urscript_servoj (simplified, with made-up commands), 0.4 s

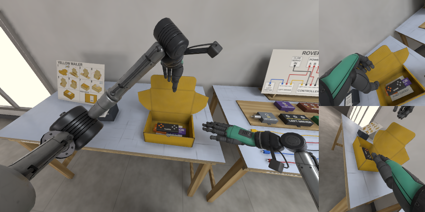R joints 4 29 6 110 74 -74 -50, 448 -210 875, 14 27 -95, 52 79 31, 30, tips 56 104 75, 27 144 97, 4 153 102, -18 145 98, -40 121 88. L joints 69 13 -46 102 25 -106 48, 542 10 1110, 12 0 -99, -99 3 -12, 41, tips 15 -19 124, 21 -75 125, 4 -75 125, -12 -76 122, -27 -77 109. Torso joints 280. Base. Head 8 35. Camera 126 12 1345, 76 11 -64, 14 -99 -1
right: servoj([0.0659, 0.4992, 0.1090, 1.9180, 1.2852, -1.2995, -0.8800])
right: rq_move(176)
right: set_thumb([0.056, 0.104, 0.075])
right: set_index([0.027, 0.144, 0.097])
right: set_middle([0.004, 0.153, 0.102])
right: set_ring([-0.018, 0.145, 0.098])
right: set_little([-0.040, 0.121, 0.088])
left: servoj([1.2005, 0.2239, -0.7946, 1.7861, 0.4321, -1.8443, 0.8429])
left: rq_move(145)
left: set_thumb([0.015, -0.019, 0.124])
left: set_index([0.021, -0.075, 0.125])
left: set_middle([0.004, -0.075, 0.125])
left: set_ring([-0.012, -0.076, 0.122])
left: set_little([-0.027, -0.077, 0.109])
set_torso([0.280])
set_base([0.000, 0.000, 0.0000])
set_head([0.1405, 0.6119])

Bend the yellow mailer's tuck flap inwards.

right: servoj([0.2017, 0.3899, -0.0687, 1.7257, 1.2016, -1.1978, -0.9723])
right: rq_move(177)
right: set_thumb([0.055, 0.104, 0.074])
right: set_ring([-0.018, 0.144, 0.098])
right: set_little([-0.040, 0.123, 0.085])
left: servoj([1.2725, 0.2425, -0.7660, 1.5732, 0.3874, -1.5823, 0.7080])
left: set_thumb([0.015, -0.018, 0.125])
left: set_middle([0.004, -0.074, 0.125])
left: set_ring([-0.012, -0.075, 0.122])
left: set_little([-0.027, -0.078, 0.109])
